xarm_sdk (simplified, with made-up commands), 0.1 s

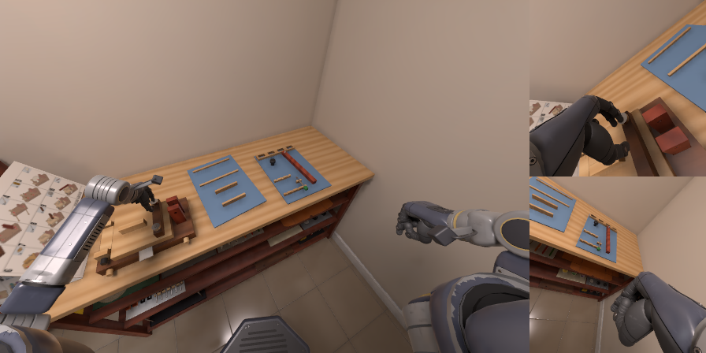R 305 -390 261, -1 0 -100, 100 1 -1, 0, tips 21 44 80, 17 48 124, 6 44 75, -10 40 66, -22 38 59. L 542 391 150, -1 -1 -100, -92 -40 1, 35, tips 15 -22 124, 24 -71 125, 6 -72 126, -10 -40 66, -22 -39 60. Base. Camera 113 -7 702, 70 -6 -72, -9 -100 0
right.set_servo_cartesian([304.6, -390.0, 261.4, -179.6, 0.1, 90.3])
right.set_gripper_position(0)
right.move_thumb(21.0, 44.3, 80.4)
right.move_index(17.2, 47.8, 124.5)
right.move_middle(6.0, 43.6, 74.6)
right.move_ring(-10.1, 40.5, 66.3)
right.move_little(-22.0, 38.5, 59.5)
left.set_servo_cartesian([542.0, 390.6, 149.9, 179.5, -0.1, -66.3])
left.set_gripper_position(306)
left.move_thumb(15.1, -22.0, 124.1)
left.move_index(23.8, -71.4, 125.4)
left.move_middle(6.1, -71.7, 125.7)
left.move_ring(-9.8, -39.8, 66.1)
left.move_little(-21.7, -38.9, 59.7)
base.move(0.0, 0.0, 0.0)

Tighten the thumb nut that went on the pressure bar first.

right.set_servo_cartesian([304.3, -390.0, 261.4, -179.7, 0.0, 90.3])
right.move_thumb(21.0, 43.8, 80.5)
right.move_index(16.9, 47.5, 124.8)
right.move_middle(5.8, 43.9, 73.8)
right.move_ring(-10.2, 39.9, 66.8)
right.move_little(-22.0, 38.5, 59.4)
left.set_servo_cartesian([571.6, 401.4, 145.0, 180.1, 0.1, -60.8])
left.set_gripper_position(307)
left.move_thumb(15.2, -21.9, 124.1)
left.move_middle(6.1, -71.7, 125.6)
left.move_ring(-9.8, -39.7, 66.1)
left.move_little(-21.5, -38.9, 59.7)
